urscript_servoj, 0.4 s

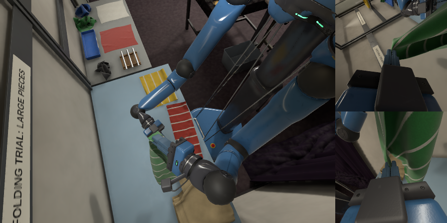R joints -18 37 44 82 -93 -100, 525 159 1075, -37 92 -14, 93 38 0, 6. L joints 22 28 120 72 -103 -158, 558 185 1327, 47 -81 -35, 35 53 -77, 2. Torso joints 796. Base. Camera 550 319 1826, -10 -39 -91, -94 34 -4
servoj([-0.3115, 0.6428, 0.7708, 1.4243, -1.6215, -1.7381]) # right
rq_move(238) # right
servoj([0.3832, 0.4816, 2.0944, 1.2610, -1.7931, -2.7574]) # left
rq_move(248) # left
set_torso([0.796])
set_base([0.000, 0.000, 0.0000])

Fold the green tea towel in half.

servoj([-0.3103, 0.6417, 0.7732, 1.4246, -1.6232, -1.7374]) # right
rq_move(251) # right
servoj([0.3809, 0.4817, 2.0961, 1.2590, -1.7930, -2.7558]) # left
rq_move(250) # left
set_base([0.000, 0.000, -0.0001])
